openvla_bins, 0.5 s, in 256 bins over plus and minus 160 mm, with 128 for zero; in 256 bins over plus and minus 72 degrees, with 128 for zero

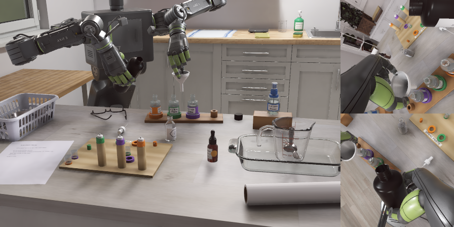R -149 -149 1467, 36 30 88, 28 87 -41, 48, tips 16 16 124, 22 79 125, 4 80 126, -13 76 122, -28 72 109. L 37 -147 1443, 29 93 25, 24 -32 92, 37, tips 15 -10 124, 15 -80 125, 6 -44 69, -10 -40 61, -21 -40 55. Base. Camera 512, -3 -95 -32

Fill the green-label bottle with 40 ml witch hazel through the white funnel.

128 128 128 128 128 128 89 128 128 128 128 128 128 128 128 128 128 128 128 128 128 128 113 131 129 128 129 128 59 128 128 128 128 128 128 128 128 125 128 128 126 128 127 126 128 128 128
